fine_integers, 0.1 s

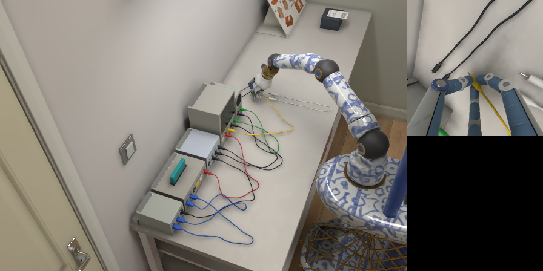R 658 -371 849, 40 -4 -91, -91 9 -41, 8, tips 0 -12 144, 11 5 145, -11 5 145. Base. Camera 68 1230 2287, 35 -61 -71, -90 -43 -8
65809,-37097,84935,-19018,20918,-4431,809,0,-1220,14400,1082,496,14488,-1098,494,14481,0,0,0

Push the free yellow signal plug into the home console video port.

65452,-36213,87233,-18948,20839,-4582,0,0,-550,14069,-708,-203,13390,679,-188,13389,7,-2,-1
